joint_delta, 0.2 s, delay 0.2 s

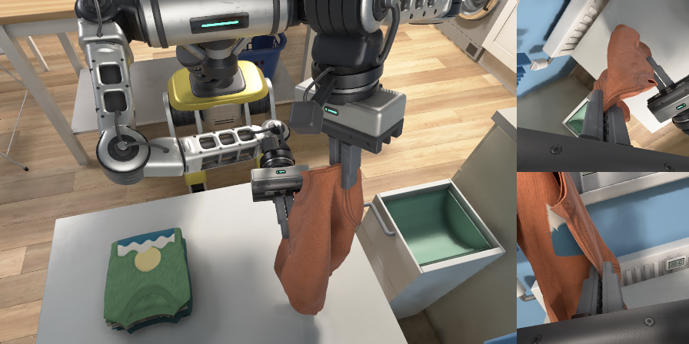R joints 69 2 -101 99 -15 -106 -80, 501 41 934, 99 -13 -9, -13 -99 -1, 2. L joints 114 18 -88 72 93 -102 172, 530 91 1111, 25 10 -96, -85 -45 -27, 3. Torso joints 360. Base. Camera 748 -79 1439, -60 15 -79, 24 97 1

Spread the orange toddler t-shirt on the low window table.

R523569484586501570535498 L500511503515501501492501 B500500500
